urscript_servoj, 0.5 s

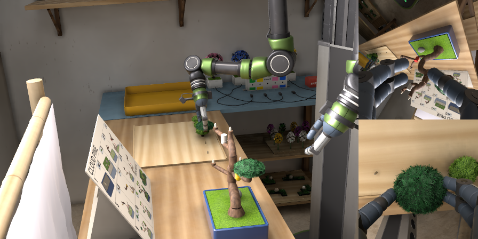R joints 45 -12 104 36 -111 75, 300 -358 100, -8 3 -100, -34 -94 0, 60, tips 0 -37 145, 12 39 146, -12 40 147. L joints 47 4 119 32 -104 -164, 398 381 305, 3 -64 -77, 79 48 -38, 26, tips 0 22 145, 12 -21 147, -12 -21 146. Torso joints 722. Base. Camera 1070 1118 734, -38 -86 -34, -90 43 -6
servoj([0.7785, -0.2173, 1.8182, 0.6362, -1.9290, 1.3044]) # right
rq_move(135) # right
set_thumb([0.000, -0.037, 0.145]) # right
set_index([0.012, 0.039, 0.146]) # right
set_middle([-0.012, 0.040, 0.147]) # right
servoj([0.8118, 0.0624, 2.0733, 0.5516, -1.8200, -2.8628]) # left
rq_move(203) # left
set_thumb([0.000, 0.022, 0.145]) # left
set_index([0.012, -0.021, 0.147]) # left
set_middle([-0.012, -0.021, 0.146]) # left
set_torso([0.722])
set_base([0.000, 0.000, 0.0000])

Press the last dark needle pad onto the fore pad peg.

servoj([0.3749, -0.1995, 1.8620, 0.7147, -1.8237, 1.7277]) # right
rq_move(164) # right
set_thumb([0.000, -0.005, 0.135]) # right
set_index([0.012, 0.013, 0.140]) # right
set_middle([-0.012, 0.012, 0.141]) # right
rq_move(204) # left
set_thumb([0.000, 0.022, 0.146]) # left
set_base([0.000, 0.000, 0.0003])
